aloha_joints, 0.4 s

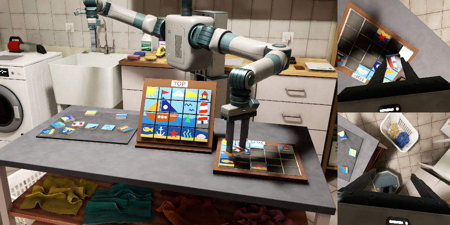R joints 116 53 -95 115 -69 97 -96, 508 -278 301, 0 0 -100, -36 -93 0, 128. L joints 114 99 -117 81 86 -86 72, 356 798 74, 0 0 -100, 100 -1 0, 51. Torso joints 670. Base. Camera 1128 1608 610, -48 -81 -35, -86 51 0
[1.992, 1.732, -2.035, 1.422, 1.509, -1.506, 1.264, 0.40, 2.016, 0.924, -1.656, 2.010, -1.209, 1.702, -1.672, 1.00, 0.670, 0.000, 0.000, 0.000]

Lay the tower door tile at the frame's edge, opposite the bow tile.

[2.003, 1.831, -1.977, 1.298, 1.458, -1.550, 1.416, 0.35, 2.015, 0.924, -1.657, 2.011, -1.211, 1.700, -1.672, 1.00, 0.671, 0.000, 0.000, 0.000]
